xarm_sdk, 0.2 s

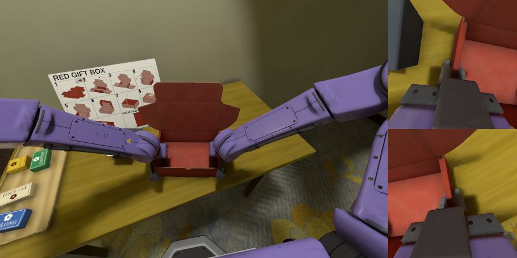R 457 -171 29, 46 -8 -89, -18 -98 0, 14. L 489 72 27, 45 -8 -89, -17 -99 1, 14. Base. Camera 127 -13 568, 66 -11 -75, -16 -99 0
right.set_servo_cartesian([456.6, -171.1, 28.5, 179.9, -27.7, -10.1])
right.set_gripper_position(123)
left.set_servo_cartesian([488.9, 71.9, 26.6, 179.7, -27.2, -9.5])
left.set_gripper_position(123)
base.move(0.0, 0.0, 0.0)

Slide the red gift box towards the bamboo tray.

right.set_servo_cartesian([453.1, -169.8, 25.2, 180.0, -27.2, -10.4])
right.set_gripper_position(93)
left.set_servo_cartesian([484.7, 71.4, 24.0, 179.3, -27.7, -9.8])
left.set_gripper_position(92)
